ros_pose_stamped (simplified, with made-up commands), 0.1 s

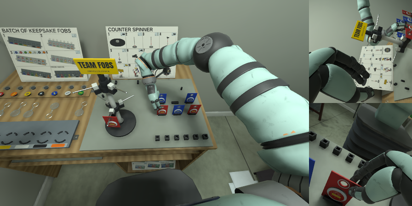R 438 -100 86, -13 -29 -95, -97 23 6, 2, tips 13 32 104, 20 47 105, 5 47 105. L 332 366 311, 56 -20 -80, -30 85 -43, 14, tips 12 -26 105, 20 -53 106, 6 -53 105. Base. Head -10 48. Camera 110 -12 551, 60 -12 -79, -18 -98 2
right_pose: {position: {x: 0.4383, y: -0.1000, z: 0.0864}, orientation: {x: 0.615, y: -0.772, z: 0.074, w: 0.142}}
right_gripper: {position: 0.0022}
right_thumb: {thumb_x: 0.0127, thumb_y: 0.0318, thumb_z: 0.1043}
right_index: {index_x: 0.0203, index_y: 0.0465, index_z: 0.1052}
right_middle: {middle_x: 0.0052, middle_y: 0.0467, middle_z: 0.1051}
left_pose: {position: {x: 0.3320, y: 0.3656, z: 0.3110}, orientation: {x: -0.212, y: 0.925, z: -0.170, w: 0.264}}
left_gripper: {position: 0.0145}
left_thumb: {thumb_x: 0.0121, thumb_y: -0.0256, thumb_z: 0.1047}
left_index: {index_x: 0.0197, index_y: -0.0527, index_z: 0.1055}
left_middle: {middle_x: 0.0056, middle_y: -0.0527, middle_z: 0.1054}
base: {forward: 0.0000, left: 0.0000, turn_left: 0.000}
head: {pan: -0.181, tilt: 0.837}

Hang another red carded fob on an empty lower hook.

right_gripper: {position: 0.0000}
right_thumb: {thumb_x: 0.0127, thumb_y: 0.0358, thumb_z: 0.1043}
right_index: {index_x: 0.0203, index_y: 0.0415, index_z: 0.1052}
right_middle: {middle_x: 0.0052, middle_y: 0.0417, middle_z: 0.1051}
left_thumb: {thumb_x: 0.0121, thumb_y: -0.0252, thumb_z: 0.1050}
left_index: {index_x: 0.0197, index_y: -0.0528, index_z: 0.1056}
left_middle: {middle_x: 0.0056, middle_y: -0.0529, middle_z: 0.1055}
